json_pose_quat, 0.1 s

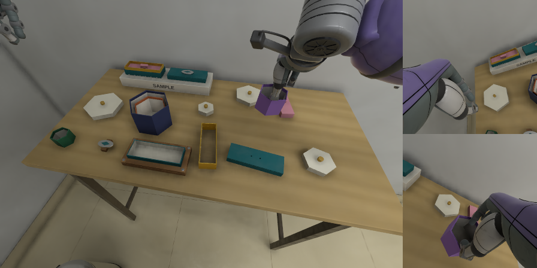R 491 -254 1005, 1 0 -100, 86 -51 1, 19, tips 17 29 120, 15 82 126, 6 44 75, -10 40 66. L 559 268 1152, 0 0 -100, -100 0 0, 0, tips 15 -36 124, 16 -57 125, 6 -44 74, -10 -40 66. Base. Camera 169 -13 1282, 62 -10 -78, -16 -99 0
{"right": {"position": [0.491, -0.254, 1.005], "rotation": [0.002, 0.868, 0.496, 0.003], "gripper": 0.019, "thumb": [0.017, 0.029, 0.120], "index": [0.015, 0.082, 0.126], "middle": [0.006, 0.044, 0.075], "ring": [-0.010, 0.040, 0.066]}, "left": {"position": [0.559, 0.268, 1.152], "rotation": [0.000, 0.707, -0.707, 0.000], "gripper": 0.000, "thumb": [0.015, -0.036, 0.124], "index": [0.016, -0.057, 0.125], "middle": [0.006, -0.044, 0.074], "ring": [-0.010, -0.040, 0.066]}, "base": [0.000, 0.000, 0.000]}

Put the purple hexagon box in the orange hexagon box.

{"right": {"position": [0.506, -0.203, 1.016], "rotation": [0.000, 0.842, 0.539, 0.001], "gripper": 0.071, "thumb": [0.018, -0.005, 0.121], "index": [0.014, 0.119, 0.117]}, "left": {"position": [0.560, 0.268, 1.152], "thumb": [0.015, -0.037, 0.124]}}
